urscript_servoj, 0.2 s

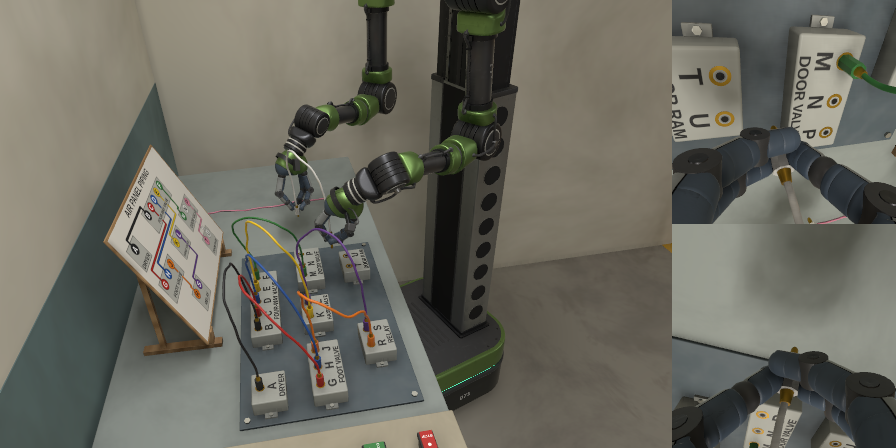R joints -28 -7 110 -12 -54 -144, 474 -5 104, 13 28 -95, -99 2 -13, 0, tips 0 -9 144, 12 -1 143, -12 14 146. L joints 17 -13 115 46 -64 141, 468 210 119, 17 -33 -93, 91 -32 28, 0, tips 0 10 145, 12 1 143, -12 -13 147. Torso joints 724. Base. Camera 901 1154 822, -36 -76 -54, -89 46 -6
servoj([-0.4835, -0.1272, 1.9207, -0.2039, -0.9443, -2.5054]) # right
rq_move(255) # right
set_thumb([0.000, -0.009, 0.144]) # right
set_index([0.012, -0.001, 0.143]) # right
set_middle([-0.012, 0.014, 0.146]) # right
servoj([0.2923, -0.2231, 2.0035, 0.7985, -1.1244, 2.4683]) # left
rq_move(255) # left
set_thumb([0.000, 0.010, 0.145]) # left
set_index([0.012, 0.001, 0.143]) # left
set_middle([-0.012, -0.013, 0.147]) # left
set_torso([0.724])
set_base([0.000, 0.000, 0.0000])

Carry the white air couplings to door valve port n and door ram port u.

servoj([-0.5358, -0.0324, 1.7930, -0.1251, -0.8064, -2.5002]) # right
set_thumb([0.000, 0.005, 0.137]) # right
set_index([0.012, -0.008, 0.139]) # right
set_middle([-0.012, -0.006, 0.137]) # right
servoj([0.3595, -0.2653, 2.0009, 0.8582, -1.1297, 2.5188]) # left
set_thumb([0.000, 0.002, 0.142]) # left
set_middle([-0.012, 0.004, 0.139]) # left
set_base([0.000, 0.000, 0.0003])
